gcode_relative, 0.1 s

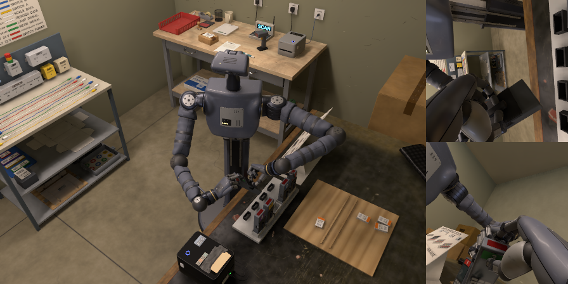R 423 77 1081, -60 72 -35, -14 33 93, 23, tips 15 27 124, 23 65 125, 6 65 125, -10 43 56, -22 42 51. L 400 130 1046, 35 -58 -74, 91 39 13, 3, tips 18 -33 107, 20 -57 109, 7 -45 63, -11 -43 56, -22 -42 51. Base. Camera 1592 205 2362, -74 -16 -66, -17 98 -4

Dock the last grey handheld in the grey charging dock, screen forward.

T1 G91 G1 X0.0 Y0.0 Z0.0 A0.0 B0.0 C0.0 S8.7
T2 G91 G1 X0.0 Y0.0 Z0.0 A0.0 B0.0 C0.0 S6.9
T2 M100 (thumb) 0.1 1.7 0.5
T2 M100 (index) 0.2 -2.0 0.0
